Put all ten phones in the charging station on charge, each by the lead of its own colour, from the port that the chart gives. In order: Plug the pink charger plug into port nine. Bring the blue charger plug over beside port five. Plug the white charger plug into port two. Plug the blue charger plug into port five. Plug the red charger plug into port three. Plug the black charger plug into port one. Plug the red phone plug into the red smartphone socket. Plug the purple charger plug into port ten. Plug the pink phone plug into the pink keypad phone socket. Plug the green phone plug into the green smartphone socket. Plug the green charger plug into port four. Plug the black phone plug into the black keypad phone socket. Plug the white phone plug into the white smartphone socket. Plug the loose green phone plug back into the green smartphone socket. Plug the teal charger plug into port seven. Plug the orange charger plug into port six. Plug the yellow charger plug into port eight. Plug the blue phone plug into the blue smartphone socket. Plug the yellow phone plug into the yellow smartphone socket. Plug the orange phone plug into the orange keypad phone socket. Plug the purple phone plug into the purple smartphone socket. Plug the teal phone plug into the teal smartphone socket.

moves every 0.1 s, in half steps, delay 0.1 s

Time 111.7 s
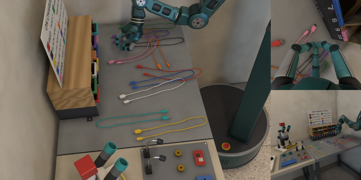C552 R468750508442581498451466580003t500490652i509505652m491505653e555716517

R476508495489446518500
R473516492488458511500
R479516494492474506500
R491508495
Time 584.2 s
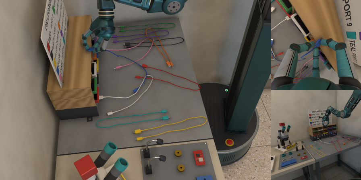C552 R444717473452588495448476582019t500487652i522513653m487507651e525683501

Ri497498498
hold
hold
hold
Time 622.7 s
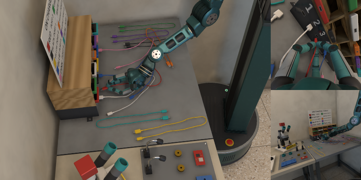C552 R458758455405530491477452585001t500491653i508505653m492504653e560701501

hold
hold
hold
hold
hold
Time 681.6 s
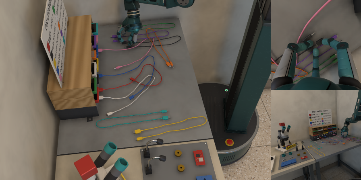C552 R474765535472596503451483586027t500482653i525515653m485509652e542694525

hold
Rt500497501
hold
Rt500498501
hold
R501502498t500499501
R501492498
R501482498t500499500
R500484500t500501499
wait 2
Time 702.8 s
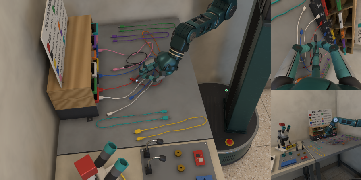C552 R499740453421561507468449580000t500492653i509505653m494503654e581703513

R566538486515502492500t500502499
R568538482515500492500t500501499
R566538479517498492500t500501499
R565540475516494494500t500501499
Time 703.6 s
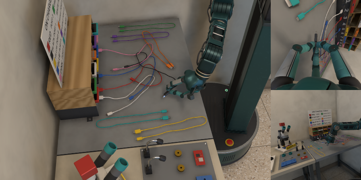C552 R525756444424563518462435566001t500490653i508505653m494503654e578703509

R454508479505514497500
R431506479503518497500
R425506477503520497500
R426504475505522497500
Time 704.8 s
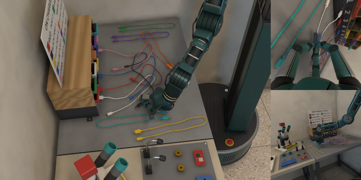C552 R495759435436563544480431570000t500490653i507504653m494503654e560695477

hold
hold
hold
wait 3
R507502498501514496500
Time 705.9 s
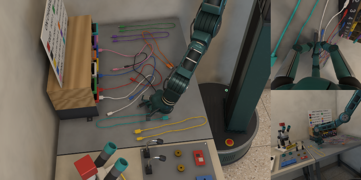C552 R499761435453566558490431571000t500490653i507504653m494503654e555689469

R518506501503532488500
R506504500502522494500
R496506499
R492506498
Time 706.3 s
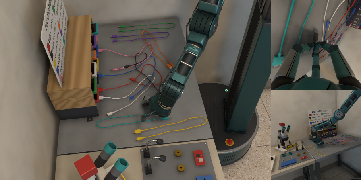C552 R501762435466568565498430571000t500490653i507504653m494503654e550683461

R490506499
R490506499
R492506500
R494502498
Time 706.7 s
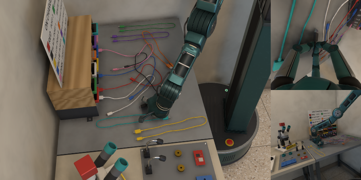C552 R499764435466568565498430571000t500490653i507504653m494503654e548680459

hold
hold
hold
Rt500494499i505503500m495503500
hold
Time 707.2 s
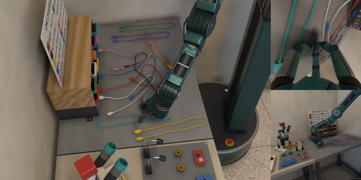C552 R499764435466568565498430572000t500490653i508504652m494503654e548679459

Rt500493500
Ri505503500m495503500
Rt500498500m495503500
Rm495503500
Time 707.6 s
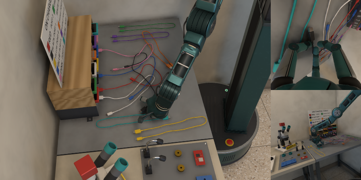C552 R499764435466568565498430572015t500482653i514508652m488507653e548679459

Rm497502499
hold
hold
hold
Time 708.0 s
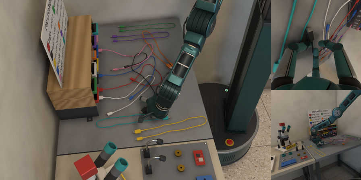C552 R499764435466568565498430571018t500482653i515509652m485509652e548679459

R498484499
R498468499
R502460501
R501460502
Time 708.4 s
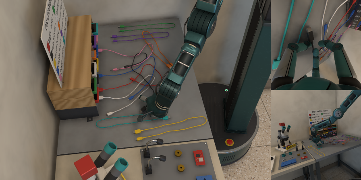C552 R499759435466568565498430572019t500482653i515509652m485509652e550683463

R500460500
R500464500
R500478500
hold
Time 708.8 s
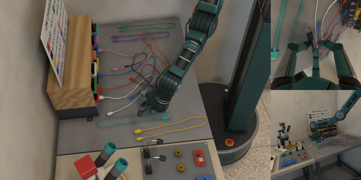C552 R499751435466568565498430572019t500482653i515509652m485509652e552686465

R500498500
hold
hold
hold
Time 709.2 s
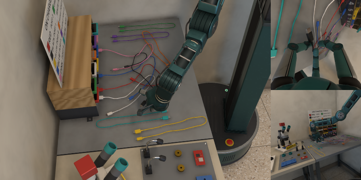C552 R499751435466568565498430572019t500482653i515509652m485509652e552686465

hold
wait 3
R500514500
R500528500
R500536500
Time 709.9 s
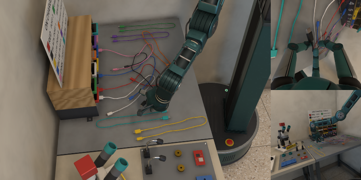C552 R499753435466568565498430571019t500482653i515509652m485509652e551685464

R500536500
R500536500
R499534498
R496522486
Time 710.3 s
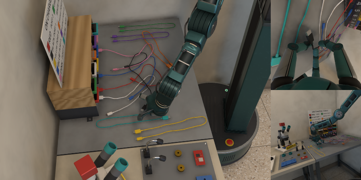C552 R499761435466567566498430571019t500482653i515509652m485509652e549681460

R498506479
R501496482e480452461
hold
hold
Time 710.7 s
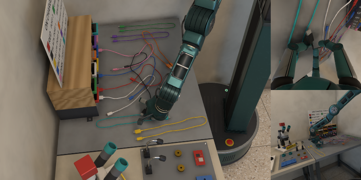C552 R499762432466567565498430571019t500482653i515509652m485509652e545671452

hold
hold
hold
hold
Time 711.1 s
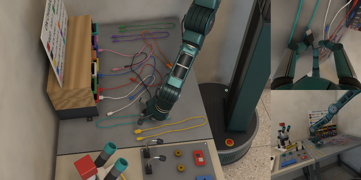C552 R499762432466568565498430571019t500482653i515509652m485509652e545671452

hold
R500500500
hold
hold
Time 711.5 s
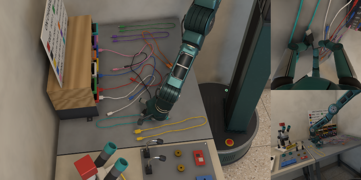C552 R499762432466568565498430572019t500482653i515509652m485509652e545671452

R496502499497498497500e505524518
R496502501493494496500
R498500508489492495500
R500498508489492495500
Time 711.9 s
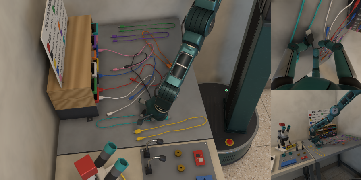C552 R498763431466571562495433574019t500482653i515509652m485509652e548681461

R497498510485490494500
R495500509482486491500
R495502511478484490500
R493500509476484489500
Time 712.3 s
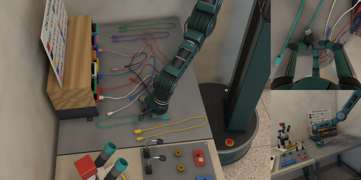C552 R498763433465580549484443581019t500482653i515509652m485509652e552690472

R493502510476484489500
R493502510478484490500
R493504510478484490500
R492504508478484490500
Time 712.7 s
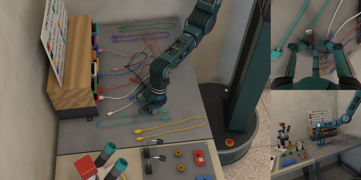C552 R496763435467589531470459586019t500482653i515509652m485509652e553695482

R492502508478484490500
R493502509476484489500
R493504509476484489500
R493504509476484489500
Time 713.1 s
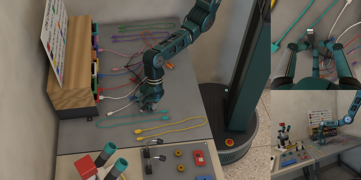C552 R495764436473596508456480587019t500482653i515509652m485509652e553696488

R495502505484488491500
hold
hold
R500500500500500500500
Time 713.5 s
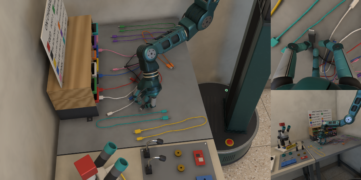C552 R494765436476597500450488586019t500482653i515509652m485509652e552697490

hold
hold
hold
hold
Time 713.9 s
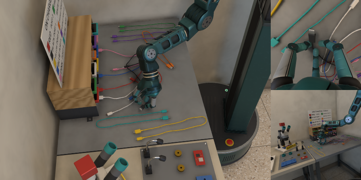C552 R494765436476597500450488586019t500482653i515509652m485509652e552697490

hold
hold
hold
R500504500
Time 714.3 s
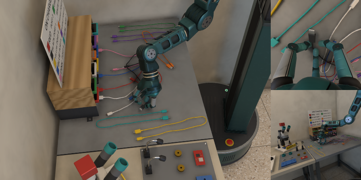C552 R494765436476597500450488586019t500482653i515509652m485509652e552697490

R502506501
R515504500
R527502501
R533500501
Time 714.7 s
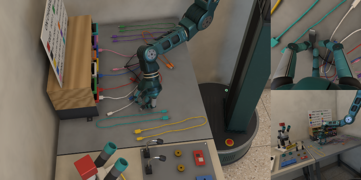C552 R496766436476597500450488586019t500482653i515509652m485509652e554697491

R533500501
R533500501
R533500501
R533500501
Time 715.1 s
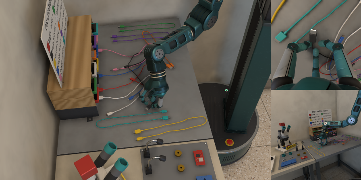C552 R504766436476597500450488586019t500482653i515509652m485509652e559700494

R529500500
R513498499
R494490498
R485472500
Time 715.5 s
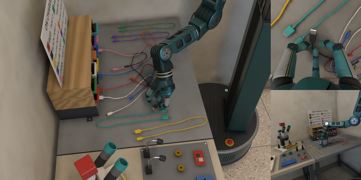C552 R507765436476597500450488586019t500482653i515509652m485509652e561700495

R484454500
R482446499
R484450498
R492468500
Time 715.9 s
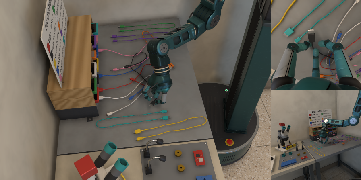C552 R504756436476597500450488586019t500482653i515509652m485509652e559700494

hold
hold
hold
hold
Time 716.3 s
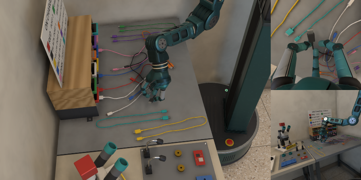C552 R503753436476597500450488586019t500482653i515509652m485509652e559699493

hold
hold
hold
hold
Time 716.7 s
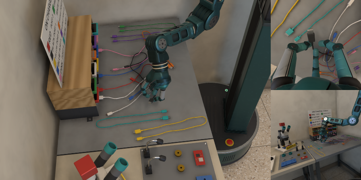C552 R503753436476597500450488586019t500482653i515509652m485509652e559699493

R505520505
R509540513
R512552516
R513548514
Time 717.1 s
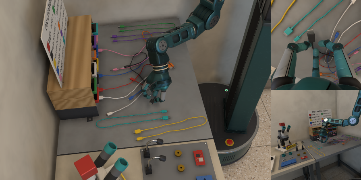C552 R504758438476597500450488586019t500482653i515509652m485509652e561700495

R508536508
R503520505
hold
R500502500
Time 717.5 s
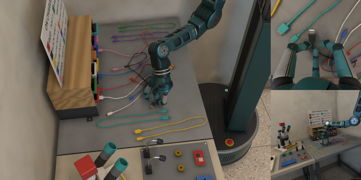C552 R506765439476597500450488586019t500482653i515509652m485509652e562700496

hold
hold
hold
Rt500493499
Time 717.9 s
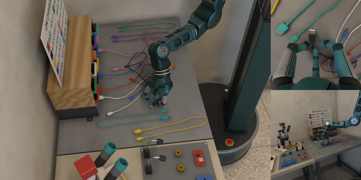C552 R506765439476597500450488586019t500482653i515509652m485509652e562700496

Rt500492499
Rt500491500
Rt500488501
Rt500488501
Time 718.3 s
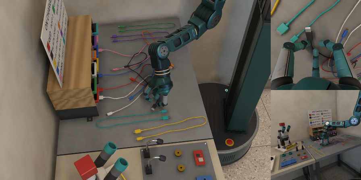C552 R506765439476597500450488586026t500471652i515509652m485509652e562700496

Rt500488501
Rt500487500
Rt500487500
Rt500487500
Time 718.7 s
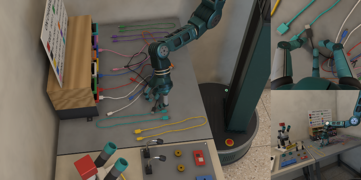C552 R506765439476597500450488586036t500456652i515509652m485509652e562700496

Rt500486499
Rt500485499
Rt500488499
Rt500495500
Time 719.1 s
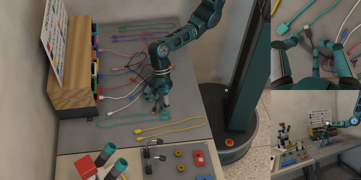C552 R506765439476597499450488586045t500443652i515509652m485509652e562700496

Rt500505501
Rt500511502
Rt500512501
Rt500513500
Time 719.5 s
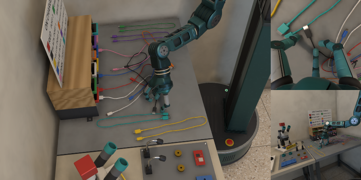C552 R506765439476597499450489586041t500449653i515509652m485509652e562700496

Rt500513500
Rt500509500
Rt500512499
Rt500513499
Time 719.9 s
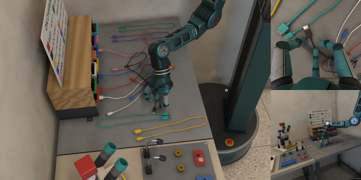C552 R506765439476597499450488586032t500462652i515509652m485509652e562700496

Rt500512499
Rt500502500
Rt500495500
Rt500493501
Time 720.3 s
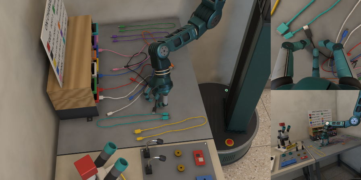C552 R506765439476597500450488586026t500471652i515509652m485509652e562700496

R500500500
hold
Rt500498500
Rt500497500
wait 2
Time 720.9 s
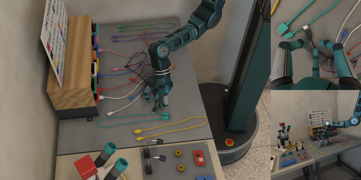C552 R506765439476597500450488586030t500464652i515509652m485509652e562700496

hold
Rt500501500
Rt500502500
Rt500503500
Rt500504500
hold
R500500500499500504500t500499500
R502500501494500513500t500497500
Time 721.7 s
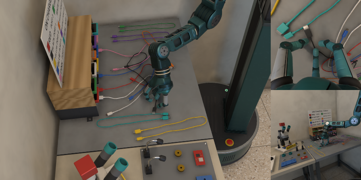C552 R506765439476597500450488586028t500468652i515509652m485509652e562701496

R504500501490500522500
R506500502489500524500t500497500
R510500503490500520500t500499500
R518500503494500513500
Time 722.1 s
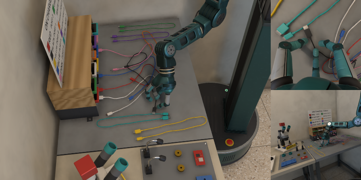C552 R507765440461592493452487587030t500465652i515509652m485509652e570703502

R528502504
R532500505
R532500505
R532500505
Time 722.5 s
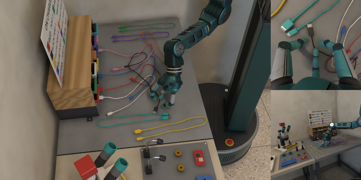C552 R512765440459591492453486587030t500465652i515509652m485509652e575703506

R532500505
R531500507
R529500506
R532500505
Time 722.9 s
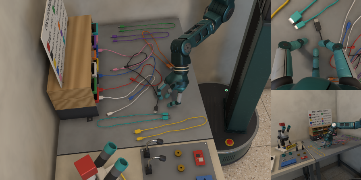C552 R519765442459591492453486587030t500465652i515509652m485509652e579703510

R526500503
R508496500
R494484500
R490466499
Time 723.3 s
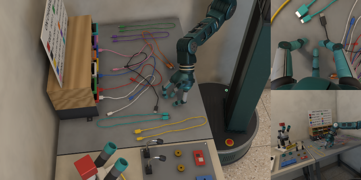C552 R522764442459591492453486587030t500465652i515509652m485509652e580703512

R490454499
R490448499
R494454500
R498474499
